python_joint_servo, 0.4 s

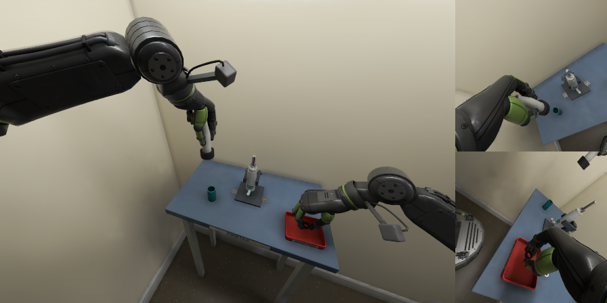R joints -36 69 46 135 98 -73 -26, 293 -306 54, 0 1 -100, 57 82 1, 10, tips 16 34 124, 24 60 125, 6 58 125, -10 42 56, -22 42 51. L joints 120 18 -86 91 92 -76 48, 468 -47 285, 0 0 -100, -86 51 0, 16, tips 15 -30 124, 24 -61 126, 6 -61 125, -10 -43 56, -22 -42 50. Torso joints 300. Base. Camera 106 -23 486, 80 -19 -57, -23 -97 0
right.servo_j([-0.637, 1.196, 0.797, 2.350, 1.719, -1.279, -0.447])
right.gripper.move(0.010)
right.move_thumb(0.016, 0.034, 0.124)
right.move_index(0.024, 0.060, 0.125)
right.move_middle(0.006, 0.058, 0.125)
right.move_ring(-0.010, 0.042, 0.056)
right.move_little(-0.022, 0.042, 0.051)
left.servo_j([2.091, 0.307, -1.502, 1.592, 1.608, -1.324, 0.838])
left.gripper.move(0.016)
left.move_thumb(0.015, -0.030, 0.124)
left.move_index(0.024, -0.061, 0.126)
left.move_middle(0.006, -0.061, 0.125)
left.move_ring(-0.010, -0.043, 0.056)
left.move_little(-0.022, -0.042, 0.050)
torso.move(0.300)
base.move(0.000, 0.000, 0.000)

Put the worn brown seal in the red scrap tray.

right.servo_j([-0.642, 1.195, 0.787, 2.355, 1.701, -1.271, -0.442])
right.gripper.move(0.000)
right.move_thumb(0.016, 0.050, 0.119)
right.move_index(0.022, 0.050, 0.122)
right.move_middle(0.006, 0.050, 0.121)
right.move_ring(-0.010, 0.043, 0.056)
left.gripper.move(0.001)
left.move_thumb(0.019, -0.056, 0.115)
left.move_index(0.021, -0.045, 0.120)
left.move_middle(0.006, -0.050, 0.120)
left.move_little(-0.021, -0.042, 0.050)
